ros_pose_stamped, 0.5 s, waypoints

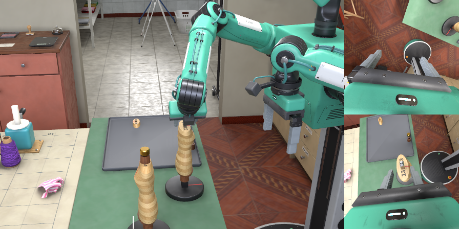R 563 60 1108, -11 -64 -76, -99 15 1, 46. L 431 419 1227, 0 0 -100, 0 -100 0, 110. Base. Camera 906 1200 1714, -23 -87 -44, -97 26 -1
right_pose: {position: {x: 0.5633, y: 0.0599, z: 1.1085}, orientation: {x: 0.613, y: -0.711, z: 0.221, w: 0.264}}
right_gripper: {position: 0.0465}
left_pose: {position: {x: 0.4311, y: 0.4187, z: 1.2265}, orientation: {x: 1.000, y: 0.000, z: -0.001, w: 0.001}}
left_gripper: {position: 0.1100}
base: {forward: 0.0000, left: 0.0000, turn_left: 0.000}

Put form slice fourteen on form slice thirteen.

right_pose: {position: {x: 0.5807, y: -0.0561, z: 1.1425}, orientation: {x: 0.607, y: -0.719, z: 0.220, w: 0.260}}
left_pose: {position: {x: 0.4309, y: 0.4162, z: 1.2275}, orientation: {x: 1.000, y: 0.000, z: -0.001, w: 0.001}}
base: {forward: -0.0001, left: 0.0001, turn_left: 0.001}
